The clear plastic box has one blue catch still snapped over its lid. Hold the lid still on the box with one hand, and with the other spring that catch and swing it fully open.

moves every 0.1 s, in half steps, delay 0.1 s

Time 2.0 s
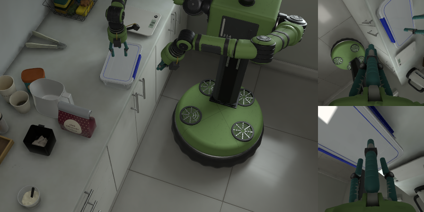C557 R457845559500600500412500547054e479779624 L503827521458589515416455530002e596772497

hold
R500502500 L498500502
R500516498 L487506515502500506500
R500532494 L474512530505500516500
R500542496 L456522550508500525500
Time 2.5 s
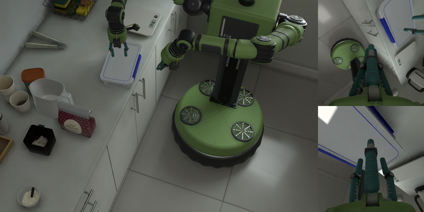C557 R457847558500600500412500547054e479780624 L502828523455588517417452530002e595773497

R500538498 L444528559511500533500
R500526500 L439532565513500537500
R500518500 L439534561513500539500
L438536555513500539500
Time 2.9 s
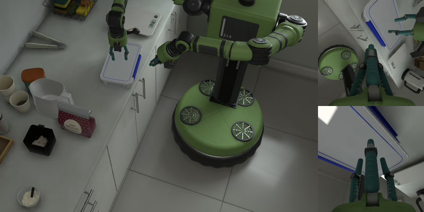C557 R457851558500600500412500547054e478780623 L493832533440577521427436526002e592778498

L438540547513500539500
L441540541515500537500e473540514
L447538536515502535500e476574502
L452536528513502533500e487608489
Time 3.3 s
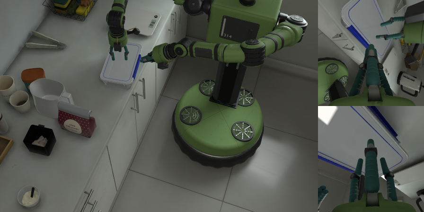C557 R457851558500600500412500547054e478781623 L483839541424559527444420520002e587785500

L458532521510500529500e493626487
L463528513508498523500
L470522506507498517500
L482514501505500512500
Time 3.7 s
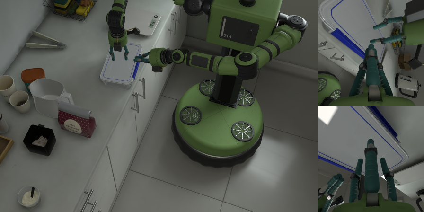C557 R457851558500600500412500547054e478781623 L476844545416544531459410515002e586804499

L490508499502500506500
hold
hold
hold
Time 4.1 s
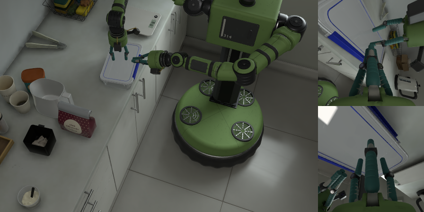C557 R457851558500600500412500547054e478781623 L475845546414540531462409514002e586808499

hold
hold
hold
L494504498
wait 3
L494514498
